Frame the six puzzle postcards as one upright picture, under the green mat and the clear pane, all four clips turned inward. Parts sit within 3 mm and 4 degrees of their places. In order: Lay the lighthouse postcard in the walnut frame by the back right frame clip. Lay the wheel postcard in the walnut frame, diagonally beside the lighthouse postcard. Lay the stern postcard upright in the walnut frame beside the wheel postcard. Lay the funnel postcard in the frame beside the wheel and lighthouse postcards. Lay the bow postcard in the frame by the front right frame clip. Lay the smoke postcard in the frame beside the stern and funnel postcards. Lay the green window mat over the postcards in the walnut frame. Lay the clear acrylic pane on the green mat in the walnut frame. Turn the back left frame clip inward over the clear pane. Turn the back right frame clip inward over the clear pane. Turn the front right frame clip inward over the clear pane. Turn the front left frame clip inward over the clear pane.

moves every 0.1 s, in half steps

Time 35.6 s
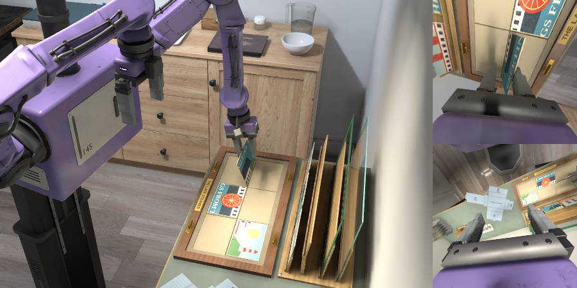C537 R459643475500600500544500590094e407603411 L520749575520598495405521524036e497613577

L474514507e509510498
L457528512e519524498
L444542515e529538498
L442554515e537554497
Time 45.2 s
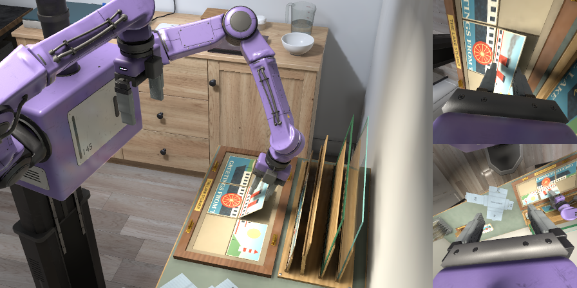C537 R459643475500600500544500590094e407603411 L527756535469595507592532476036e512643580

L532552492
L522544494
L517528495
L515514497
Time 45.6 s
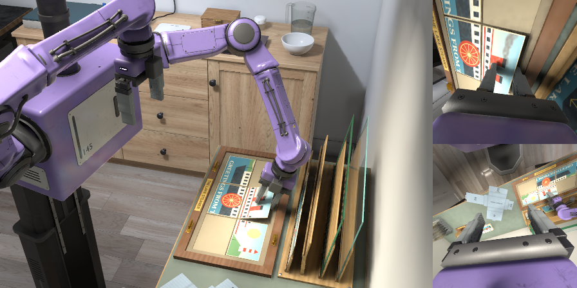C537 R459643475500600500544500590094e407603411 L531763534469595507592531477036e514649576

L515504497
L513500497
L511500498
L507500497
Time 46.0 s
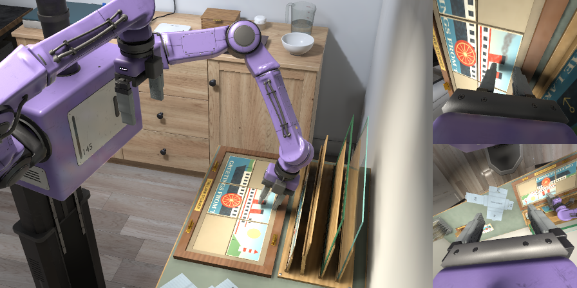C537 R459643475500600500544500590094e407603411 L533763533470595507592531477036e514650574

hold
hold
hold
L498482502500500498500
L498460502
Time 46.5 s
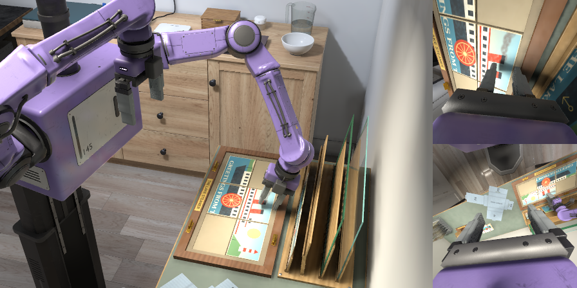C537 R459643475500600500544500590094e407603411 L533763533470595507592531476036e514650574

L506426499500502492500e486446530
L521400496497502483500e480434539
L545384489494502470500
L569382483490500459500
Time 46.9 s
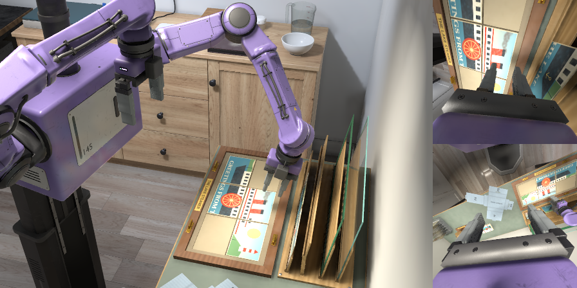C537 R459643475500600500544500590094e407603411 L537748533480598505595521475036e511640580

L586396477488500457500
L595420476490500461500
L586458479493500474500
L571494482
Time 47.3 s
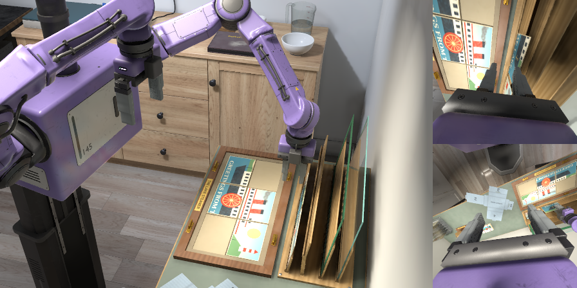C537 R459643475500600500544500590094e407603411 L551736529499600500597501475036e508632582

L546528487
L526550493
L511558498e515536485
L502554500e513532486
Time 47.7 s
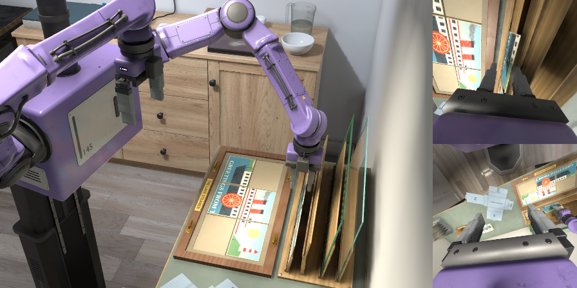C537 R459643475500600500544500590094e407603411 L556743528500600500597500475036e510636578

L500538500e510526492
hold
hold
hold
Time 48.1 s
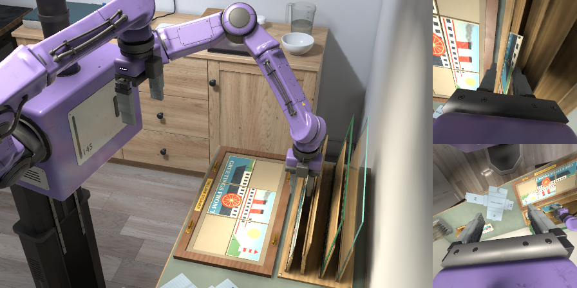C537 R459643475500600500544500590094e407603411 L556746528500600500597500475036e511640577

hold
L500500500500502500486
L500502500500502500464
hold
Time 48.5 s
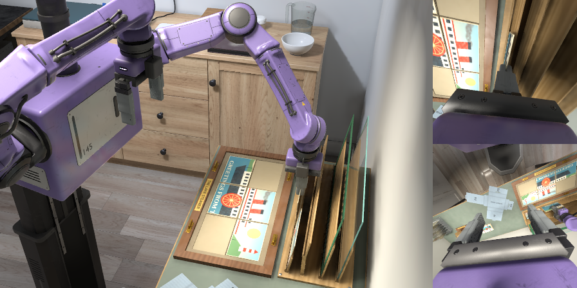C537 R459643475500600500544500590094e407603411 L556746528500600500597500474001e511640577

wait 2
L500498500
L500482500
L498462502
L492440500
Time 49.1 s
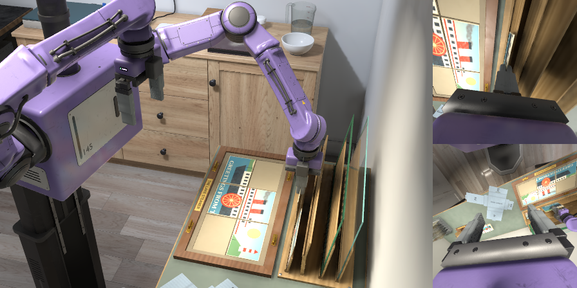C537 R459643475500600500544500590094e407603411 L556745528500600500597500474001e511638578

L480428500
L450438496
L420456492e474452527
L387480483503500505500e478458518
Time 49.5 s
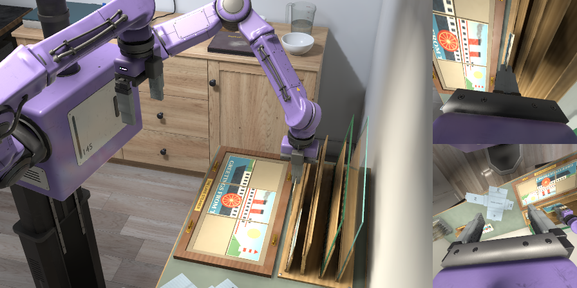C537 R459643475500600500544500590094e407603411 L550735528501600500597499474001e508631582

L368496475504500509500
L357508463505500517500
L352516454506500522500
L352520447507500526500
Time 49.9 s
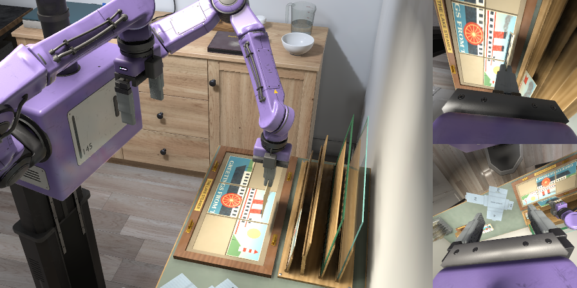C537 R459643475500600500544500590094e407603411 L529735523495600502596506474001e506626580

L352522445507500526500
L354524444507500528500e513508437
L356526444507500528500e514514433
L365532450505500526500e516526434
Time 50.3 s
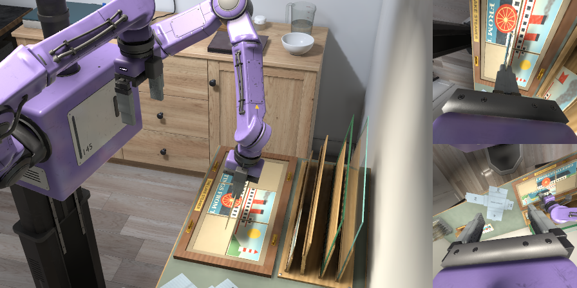C537 R459643475500600500544500590094e407603411 L507739514481598506595520475001e507626570

L380540457506498522500e516530434
L412548470503498515500
L442550482
L469538492
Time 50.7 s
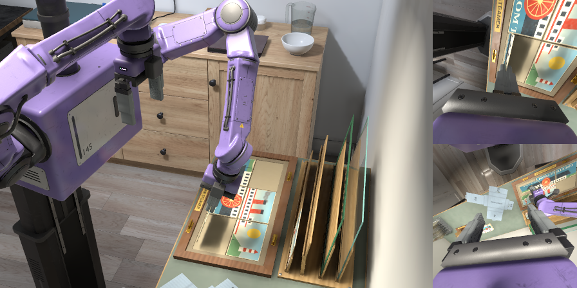C537 R459643475500600500544500590094e407603411 L491745509472596508593529476001e509630560

L486522497500500502500
hold
hold
hold
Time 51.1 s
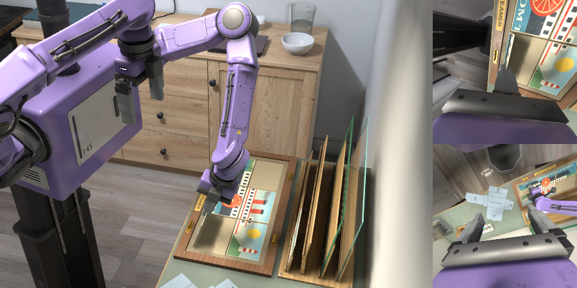C537 R459643475500600500544500590094e407603411 L489748508471595508592530476001e510632558

L500506498500500502500
L498510498
L498512498
L498508498498500502535
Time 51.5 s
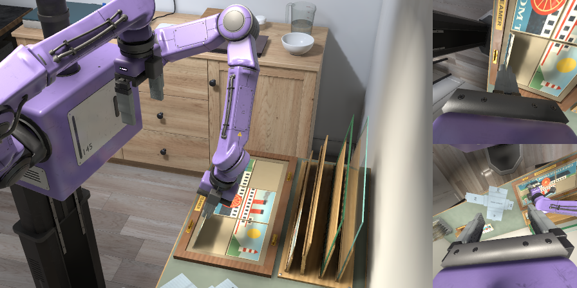C537 R459643475500600500544500590094e407603411 L489749508470595508592531476001e510633558

hold
hold
L500500500
L502500500
L511506498
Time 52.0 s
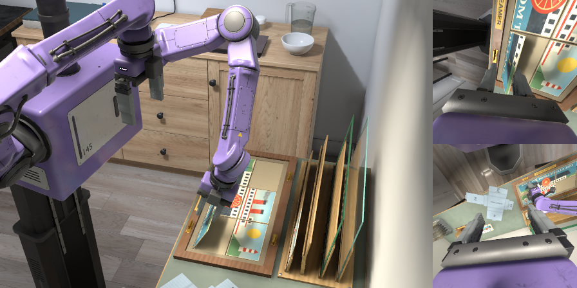C537 R459643475500600500544500590094e407603411 L489750508470595507592531476036e511634558

L522516494
L537530491
L546542487
L548550487
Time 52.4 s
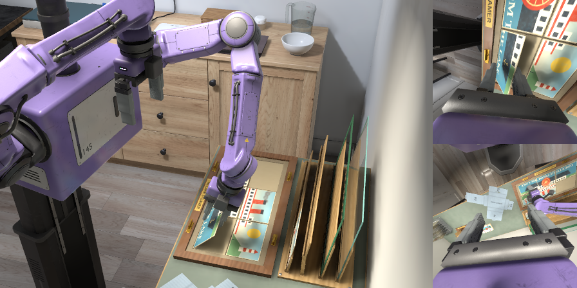C537 R459643475500600500544500590094e407603411 L494754506470595507592531476036e512637557

L543554488
L532550492
L522544494
L515528495
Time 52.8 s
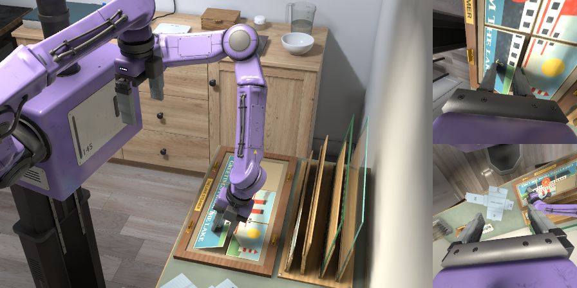C537 R459643475500600500544500590094e407603411 L499762505469595507592531476036e513645555

L515516497
L515504497
L515502497
hold
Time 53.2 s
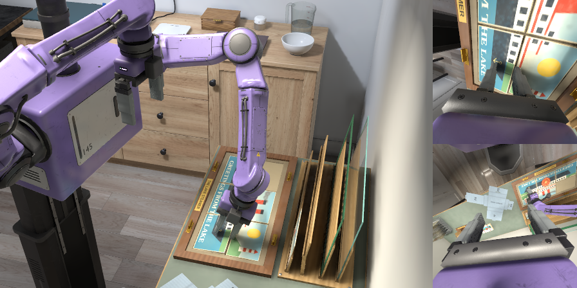C537 R459643475500600500544500590094e407603411 L502763504470595507592531476036e513647554

hold
hold
hold
L500482500502500500500e499492504
L502464498502500498500e498478512
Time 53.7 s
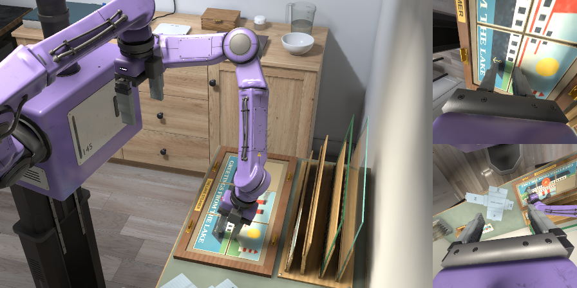C537 R459643475500600500544500590094e407603411 L502762504470595507592531476036e513647554

L513436495501500496500
L529418490500500492500
L559412481497500485500
L585418473494500478500
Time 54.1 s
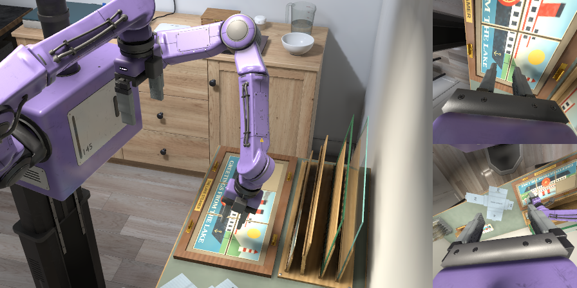C537 R459643475500600500544500590094e407603411 L507751503475596507593526476036e512639557

L609428465493500474500
L621436459493500472500e491472496
L627442459494500470500e491480492
L627444459492500470500e494488489
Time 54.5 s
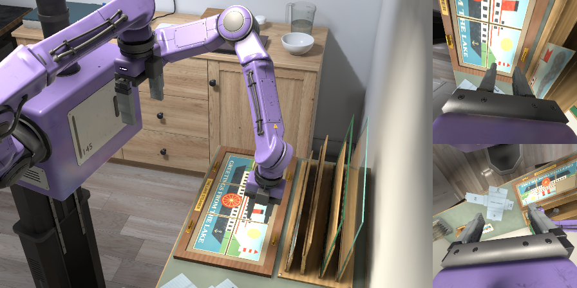C537 R459643475500600500544500590094e407603411 L526740497489599503596511475036e510634557

L622454462493500474500e497498483
L612464464494500480500e500510478
L590490469e505526475
L566514479499500494500e507536475
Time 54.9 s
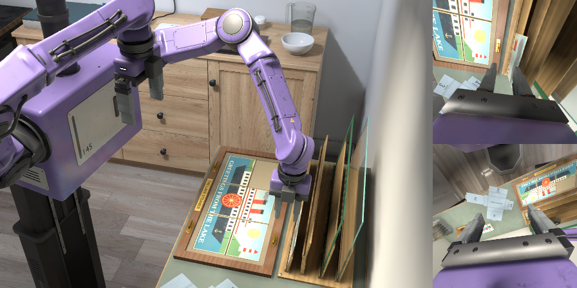C537 R459643475500600500544500590094e407603411 L543735491499600500597501475036e510634554

L537538487
L517552495
L506556499
L502552500
